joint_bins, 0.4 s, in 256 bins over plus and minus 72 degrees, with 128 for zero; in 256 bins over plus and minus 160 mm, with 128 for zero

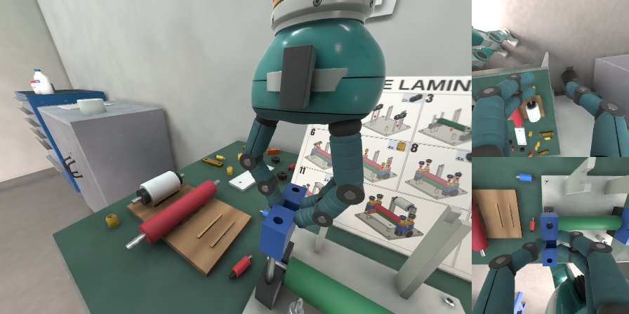R joints 121 44 -108 121 105 -58 -148, 333 -58 150, -2 -2 -100, -52 -85 3, 13, tips 0 -15 144, 12 16 146, -12 15 146. L joints 76 97 -61 113 -77 88 81, 385 388 224, 0 0 -100, 71 71 0, 45, tips 0 31 145, 12 -31 147, -12 -30 146. Torso joints 480. Base. Head 0 26. Camera 200 0 267, 90 0 -44, 0 -100 0

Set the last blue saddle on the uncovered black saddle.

126 127 127 128 125 129 129 0 128 128 128 128 128 128 128 128 128 128 128 128 128 128 128 128 90 128 128 128 128 128 128 128 128 128 128 128 128 128 128 128
